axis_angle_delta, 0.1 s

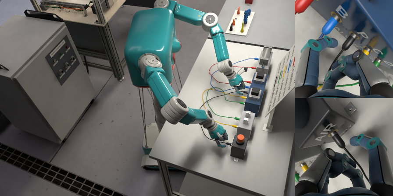R 413 -458 71, 52 -16 -84, -80 25 -54, 0, tips 0 17 97, 23 0 123, 0 -16 71, -23 0 123. L 532 -85 71, 52 -16 -84, 80 -25 55, 0, tips 0 -17 97, 23 0 123, 0 16 70, -23 0 123. Base. Camera 319 -1294 1437, -21 63 -75, 98 13 -16

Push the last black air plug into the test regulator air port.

right position: -1.3 -0.2 2.2; thumb: 0.0 0.7 -1.2; index: 0.0 0.0 -0.1; middle: 0.0 -0.1 0.8; ring: -0.1 0.0 0.0
left position: -1.0 0.9 2.1; thumb: 0.0 -0.6 -1.2; index: 0.0 0.0 0.0; middle: 0.0 0.1 0.8; ring: 0.0 0.0 0.0
